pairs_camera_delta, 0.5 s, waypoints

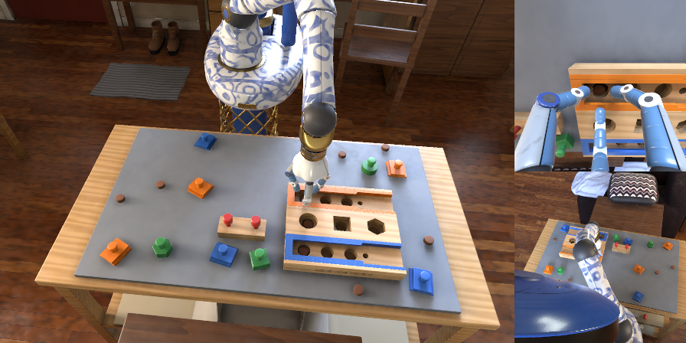R 128 54 975, -1 66 75, 81 44 -38, 36, tips 0 -26 147, 22 13 146, -23 13 146. Base. Camera 843, 1 -65 -76

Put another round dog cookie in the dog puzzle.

position x=-39 y=-14 z=-14 rotation rx=+0.0 ry=+0.4 rz=-0.1 grip=+2 thumb thumb_x=+0 thumb_y=-1 thumb_z=+0 index index_x=+1 index_y=+1 index_z=+0 middle middle_x=-1 middle_y=+1 middle_z=+0 | base forward=+0 left=+0 turn_left=+0.0
